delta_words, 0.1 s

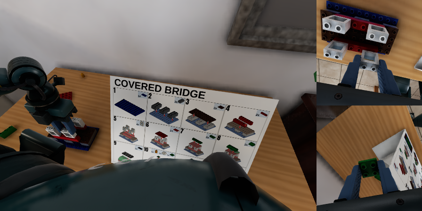R 342 179 228, 0 100 1, -52 1 -86, 31. L -301 411 239, -2 99 -12, 98 0 -17, 31. Base. Head 22 50. Camera 512, 0 77 64, 100 0 0

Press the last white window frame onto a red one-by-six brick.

R right 0 close 31 L down 1 tipaway 0 close 30 B500500500 E500500
